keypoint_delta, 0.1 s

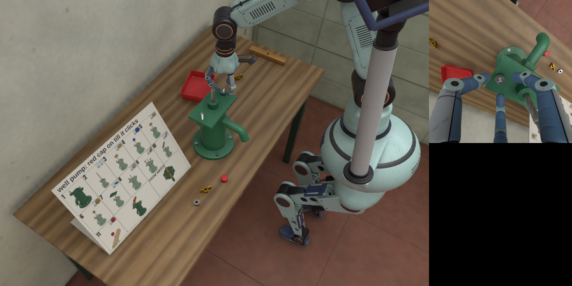R 30 921 929, 1 100 0, -53 0 -85, 44, tips 0 -30 146, 26 15 147, -26 15 146. Base. Camera 1897, 0 80 60, 100 0 0

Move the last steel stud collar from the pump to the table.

R500504500497500497501500505t500502501i497498500m502499501
